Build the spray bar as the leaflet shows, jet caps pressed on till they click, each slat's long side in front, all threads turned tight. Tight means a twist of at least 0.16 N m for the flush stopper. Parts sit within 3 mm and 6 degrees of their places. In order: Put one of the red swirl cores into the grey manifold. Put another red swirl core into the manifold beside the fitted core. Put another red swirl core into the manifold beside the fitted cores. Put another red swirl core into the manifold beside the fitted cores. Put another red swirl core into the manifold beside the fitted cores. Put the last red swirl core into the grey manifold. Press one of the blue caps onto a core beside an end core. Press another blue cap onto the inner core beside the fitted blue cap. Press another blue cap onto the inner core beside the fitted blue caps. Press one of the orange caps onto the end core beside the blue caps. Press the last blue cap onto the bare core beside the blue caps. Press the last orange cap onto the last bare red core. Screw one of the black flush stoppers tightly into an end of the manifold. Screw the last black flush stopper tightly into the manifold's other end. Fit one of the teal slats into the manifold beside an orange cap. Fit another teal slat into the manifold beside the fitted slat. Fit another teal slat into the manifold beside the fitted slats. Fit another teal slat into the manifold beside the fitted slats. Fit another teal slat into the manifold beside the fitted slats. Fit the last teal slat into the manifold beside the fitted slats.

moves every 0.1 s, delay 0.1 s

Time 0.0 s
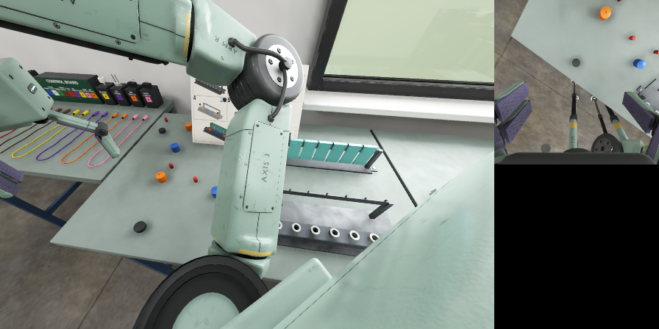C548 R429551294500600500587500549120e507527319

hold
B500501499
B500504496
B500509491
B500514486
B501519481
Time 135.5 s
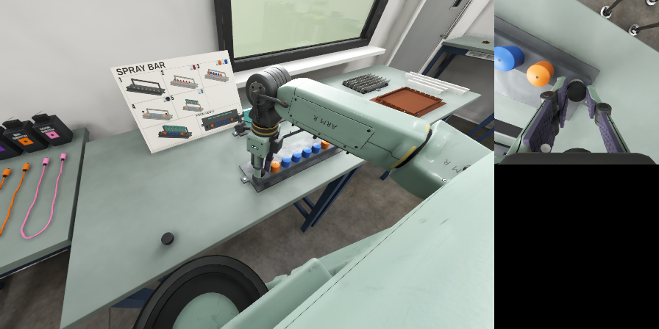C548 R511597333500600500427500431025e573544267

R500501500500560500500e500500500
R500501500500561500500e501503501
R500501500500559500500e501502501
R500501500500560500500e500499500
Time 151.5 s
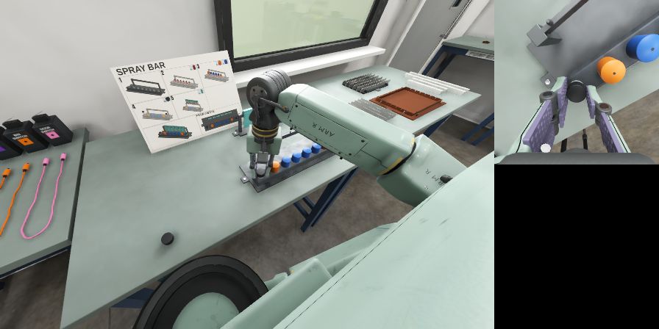C548 R511598332500600500599500487026e575554271

hold
hold
R499500500500524500500
R499500500500547500500e495476490
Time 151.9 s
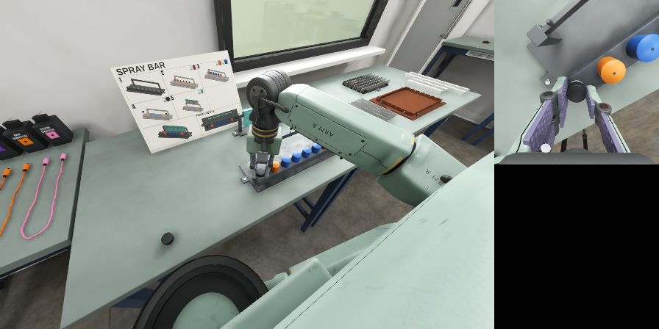C548 R511598332500600500599500484026e575554271

R499500500500558500500
R499500500500560500500e495480492
R499500500500560500500e498492497
R499500500500560500500e500501501
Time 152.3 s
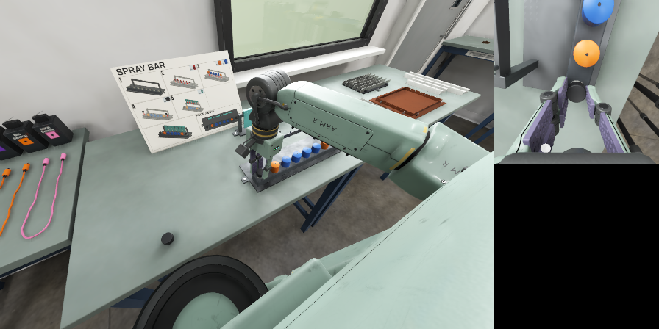C548 R511598332500600500548500412025e573545267

R499500500500560500500e500502501
R499500500500559500500e499499501
R499500500500560500500e500501501
R499500500500560500500e499497500
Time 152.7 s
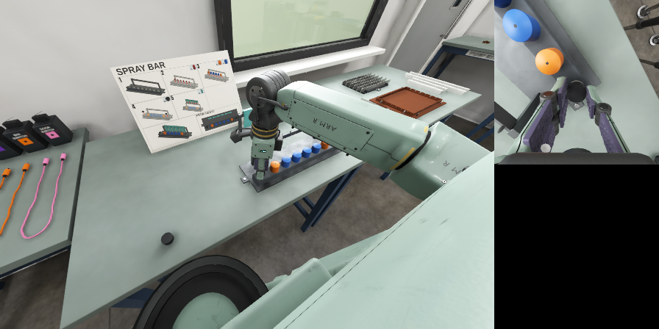C548 R511598332500600500475500403025e573545267

R499500500500559500500e500501501
R499500500500560500500e499499501
R499500500500559500500e500500501
R499500500500559500500e500500501
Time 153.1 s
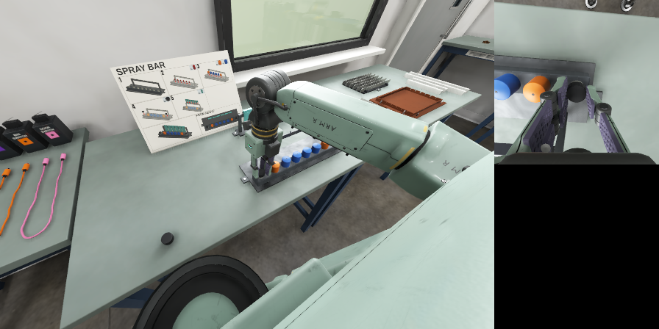C548 R511598333500600500407500464025e573544267

R499500500500559500500e500500501
R499500500500558500500e501503501
R500500500500560500500e501503501
R500500500500557500500e500501501
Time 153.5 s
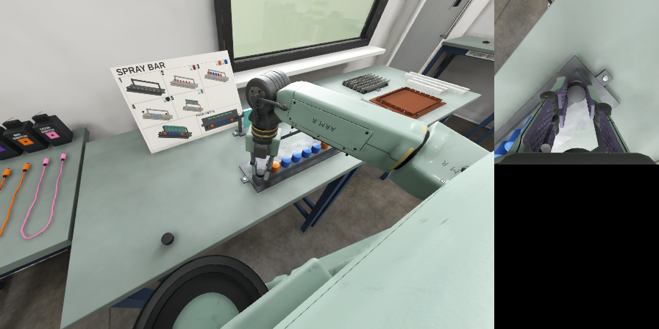C548 R511598333500600500406500535025e573545267

R499500500500544500500
R499500500500530500500
R499500500500522500500e500501500
R499500500500519500500e503510504
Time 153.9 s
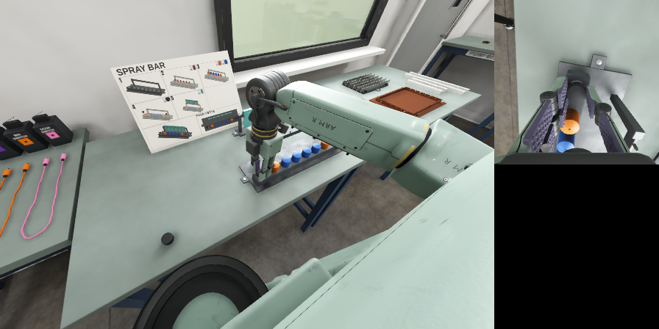C548 R511599333500600500440500580025e572543266

R499500500500514500500
R500500500500495500500e499497499
Re498495498
hold
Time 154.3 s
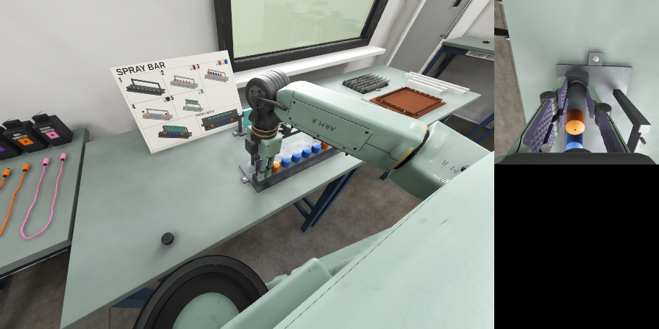C548 R511598333500600500445500584025e573544267

hold
hold
R500500500500499500511
hold
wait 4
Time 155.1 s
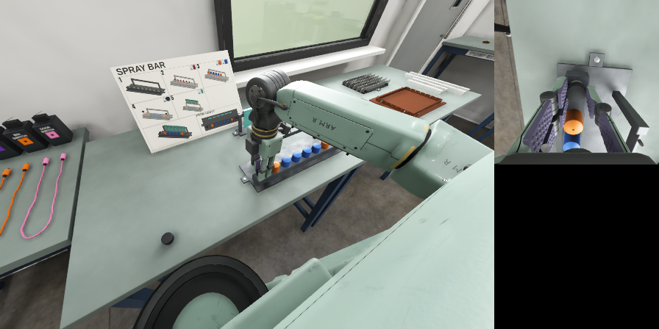C548 R511598333500600500445500583027e572544266

hold
hold
R499496500500499500500
R498484499500497500500
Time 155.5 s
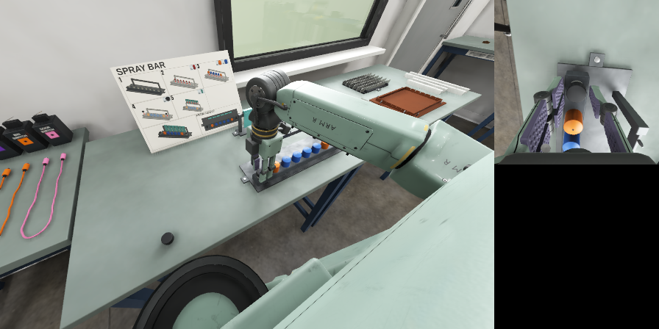C548 R511598333500600500444500583037e572544267

R494475496500490500509e500503505
R486475489500475500500e501509511
R477481482500461500500e500511515
R471489478500456500500e499511518
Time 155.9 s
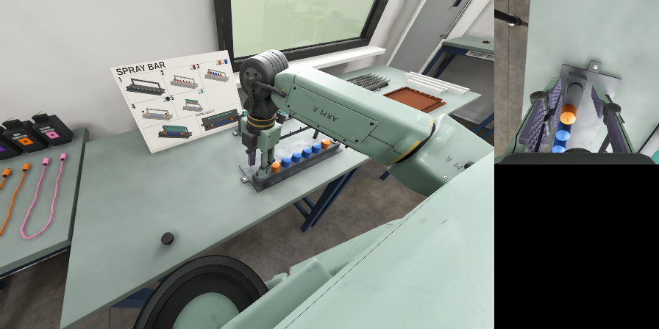C548 R507589330500600500426500567046e572545268

R470495477499455500500
R468498476499454500500e495503518
R468499476499455500500e492497517
R468499475500455500500e491501521
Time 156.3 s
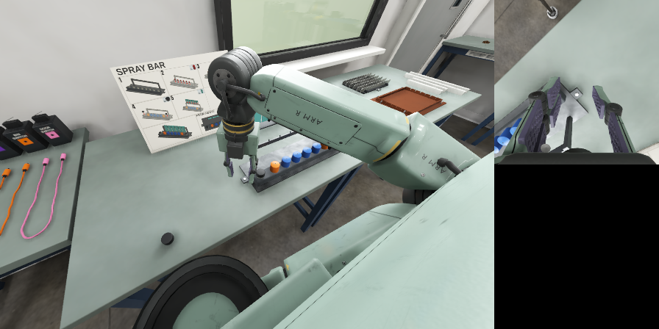C548 R493587319501600501400501501046e570547278

R469500477499456501500
R469500477499456501500e488500525
R469500477499456500500e485493524
R469500475500455500500e481497529
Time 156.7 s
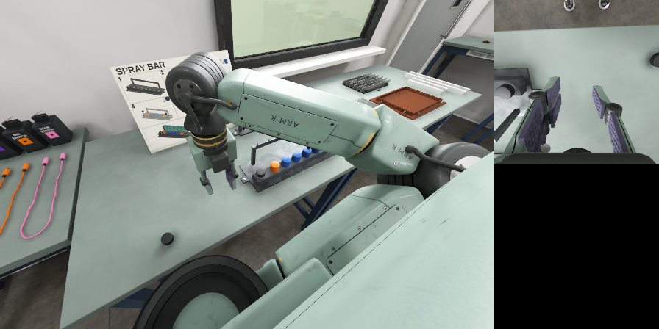C548 R480587309500600501419501441046e565547288

R469500477499456500500
R469500477499455501500
R468500476499455501500
R468500476500455500500e464501538
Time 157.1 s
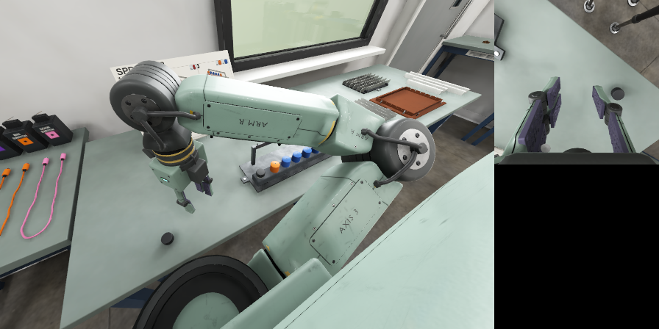C548 R469586301500600500463500407046e557548300

R468500476500455500500e464489528
R469500477499456500500e462491527
R471500477499459500500e458497529
R474500480499468501500
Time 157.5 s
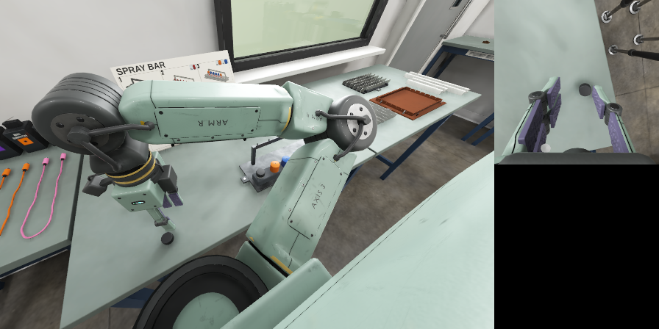C548 R456586291501600500526500403046e542546314

R480500485500480501500
R489499492500490501500
hold
hold
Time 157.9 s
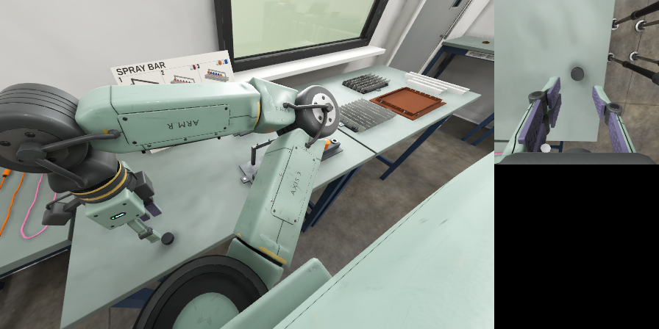C548 R449586286500600500550500413046e529546321

hold
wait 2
R499500499
R498500499 B500498500
R497500499 B500497500
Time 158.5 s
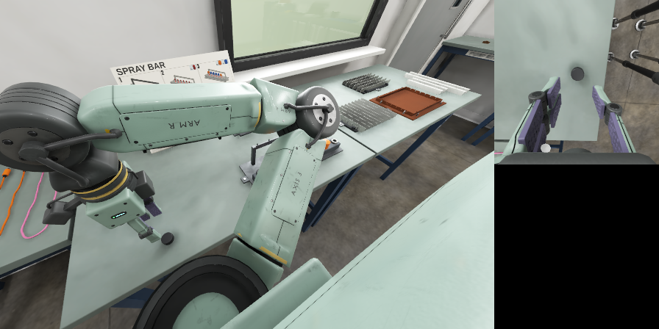C548 R449586286500600500549500413046e529546322

R497500499 B500496500
R496500498 B500495500
R495500497 B500494500
R495500497 B499494500
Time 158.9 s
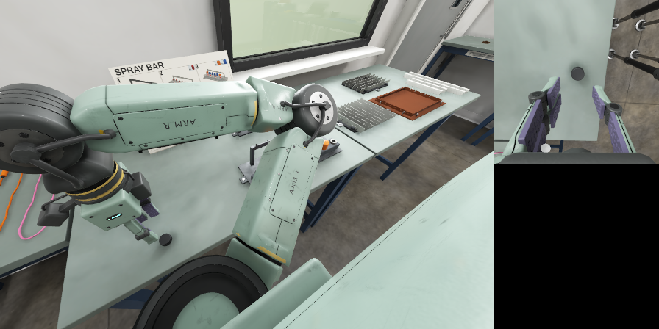C548 R447586285500600500549500413046e528544322

R494500496 B499493500
R492500496 B500492500
R492500496 B500490500
R491500496 B500490500
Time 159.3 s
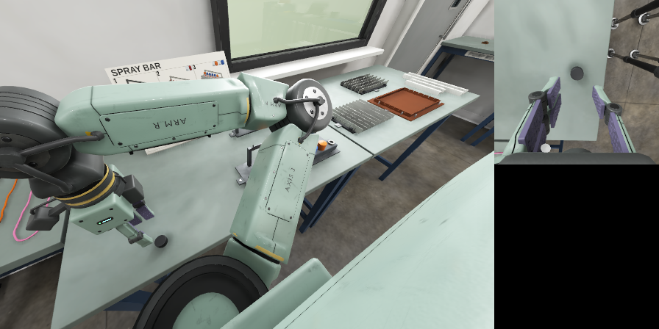C548 R444586284500600500549500413046e524542323

R490500494 B499489500
R489500494 B499488500
R489500494 B499487500
R489500494 B500487500
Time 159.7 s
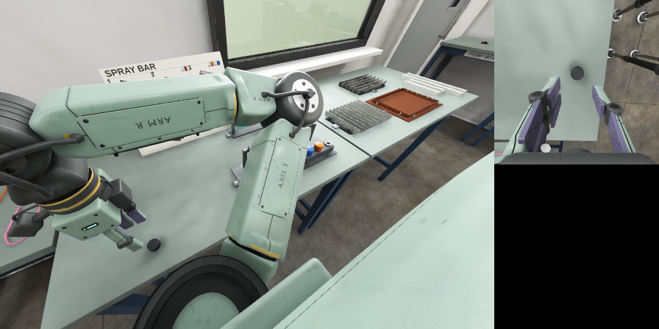C548 R441586282500600500549500413046e520540323

R488500494 B500487500
R487500494 B500486500
R486500493 B499484500
R486500493 B499484500
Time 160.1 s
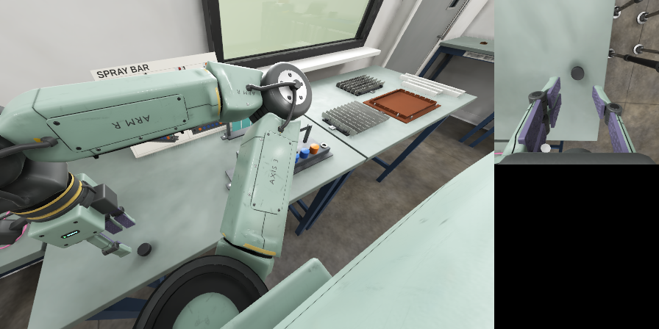C548 R435586279500600500549500413046e513536324

R485500492 B499484500
R485500492 B500484500
R485500492 B499483500
R486500493 B499483500
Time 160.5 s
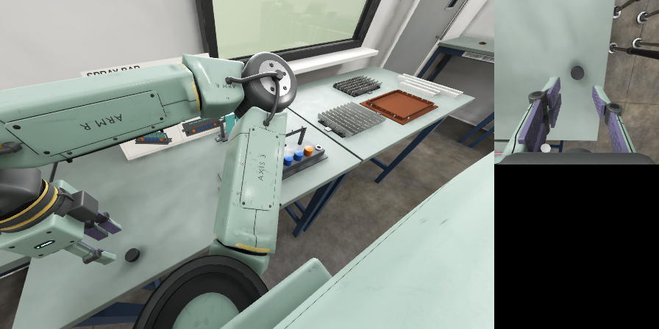C548 R429586276500600500549500413046e506533323

R484500491 B499482500
R483500491 B500482500
R484500492 B499482500
R484500491 B499482500
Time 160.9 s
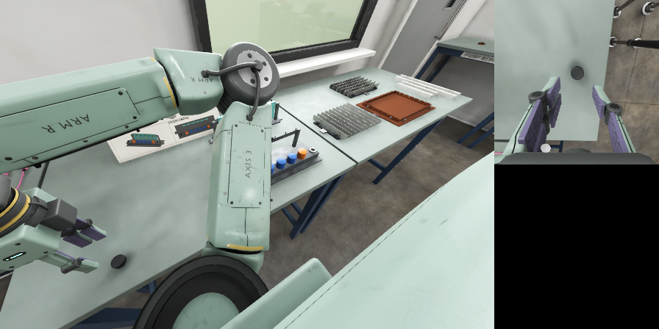C548 R422586272500600500549500413046e497529322

R485499491 B499482500
R484500491 B500482500
R484500492 B499482500
R484500492 B499482500
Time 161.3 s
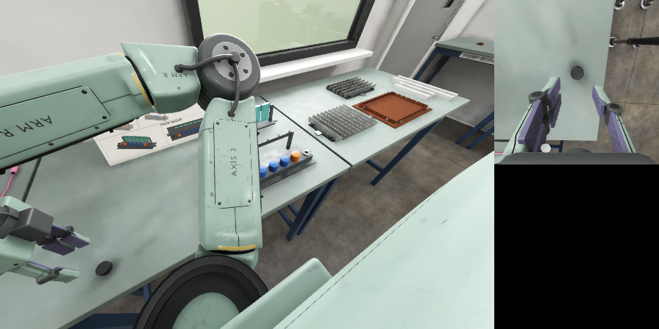C548 R416586269500600500549500413046e490527321

R484500492 B499482500
R484500492 B500482500
R485500492 B500483500
R485500492e482500497 B499483500
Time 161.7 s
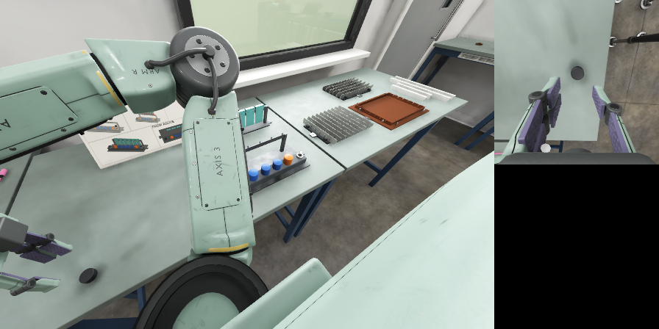C548 R410587266500600500549500413046e482525319

R485500492e481503498 B499483500
R485500492e481503498 B499483500
R486500493e483501497 B499484500
R486500493e484501496 B499485500
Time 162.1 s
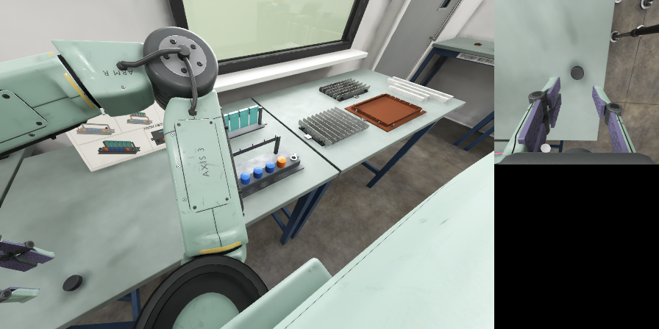C548 R403586262500600500549500413046e475525318

R488500493e485501496 B500486500
R488500493 B500486500
R488500494 B500486500
R488500494 B499487500
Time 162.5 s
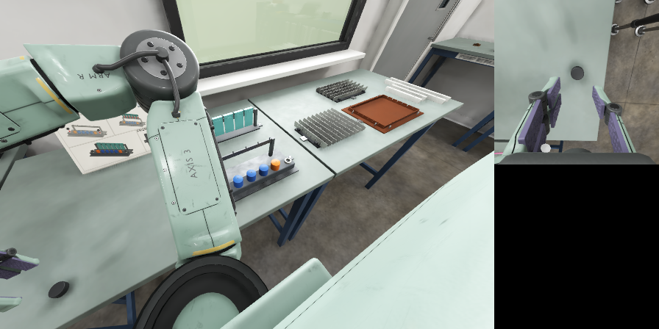C548 R398587260500600500549500413046e468526316

R489500494 B499488500
R489500494 B499489500
R491500495 B500489500
R492500496 B500490500
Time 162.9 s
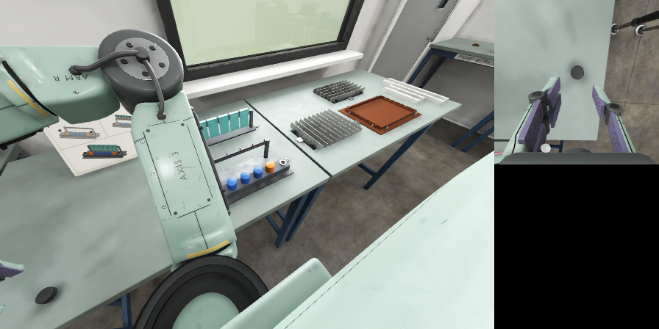C548 R393586257500600500549500413046e464525314

R492500496e491504498 B500491500
R493500496 B499492500
R494500496 B499493500
R495499498 B500494500
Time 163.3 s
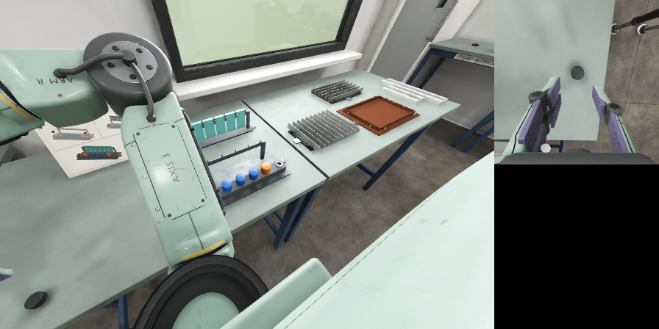C548 R390586255500600500549500413046e460526313

R496500498 B500495500
R496501498 B500496500
B500497500
R498500499
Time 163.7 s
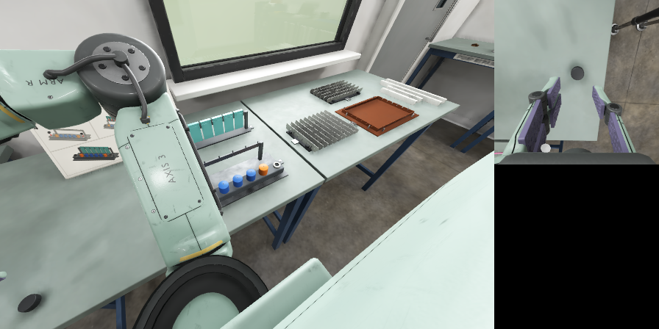C548 R388586254500600500549500413046e458526312

hold
hold
hold
hold
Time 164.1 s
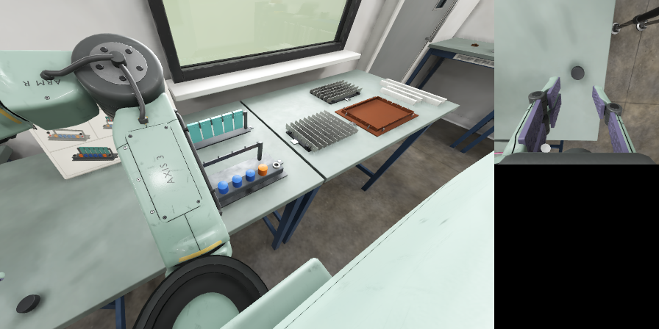C548 R388586254500600500549500413046e458526312

R502510500e497511507
R504522501e492525514
R504535501e486542520
R501541500e482551520
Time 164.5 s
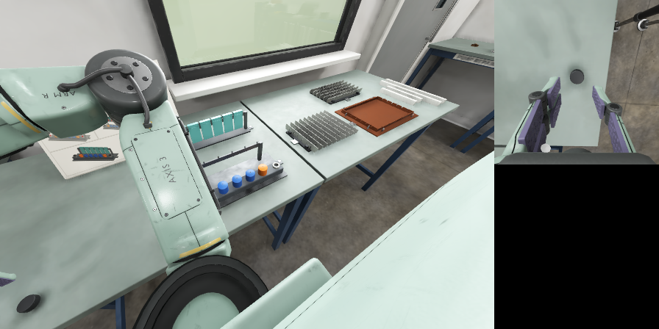C548 R389594255500600500549500413046e455535317

R500537499e486540513
R500527500e494521506
R501514500500500500500
hold
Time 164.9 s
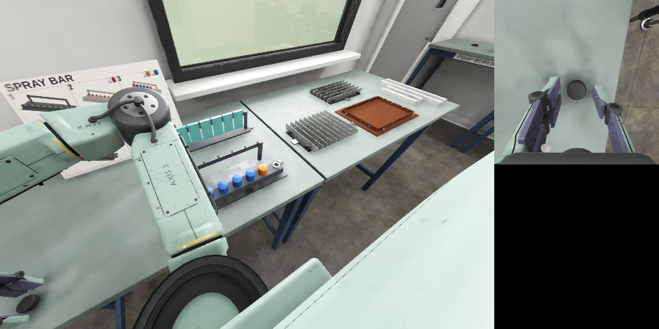C548 R389606254500600500549500413046e451547321

R500500500
R500500500500500500469
hold
hold
